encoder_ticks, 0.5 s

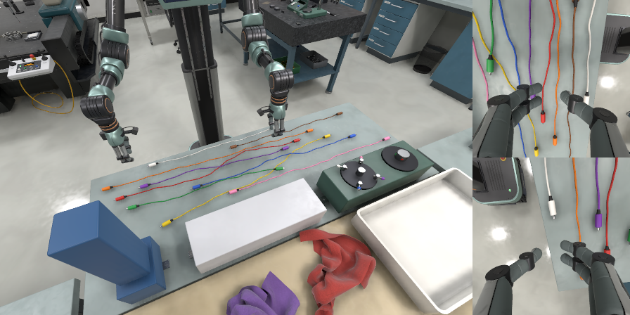R joints 16 21 73 20 -90 -4, 497 -394 938, 0 1 -100, 100 -3 0, 28, tips 0 -23 146, 12 22 147, -12 22 147. L joints 23 -2 68 -2 -91 2, 542 216 941, 0 0 -100, -100 -2 1, 27, tips 0 23 145, 12 -22 146, -12 -22 146. Torso joints 932. Base. Camera 1164 -110 1571, -63 15 -76, 27 96 -3
2233,2282,2877,2276,1021,2000,28,0,-23,146,12,22,147,-12,22,147,2312,2021,2822,2025,1007,2069,27,0,23,145,12,-22,146,-12,-22,146,932,0,0,2048

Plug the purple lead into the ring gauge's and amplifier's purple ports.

2214,2290,2908,2285,1014,2008,28,0,-23,146,12,22,147,-12,22,147,2294,2020,2857,2024,995,2068,28,0,23,145,12,-22,146,-12,-22,146,932,76,-12,2120
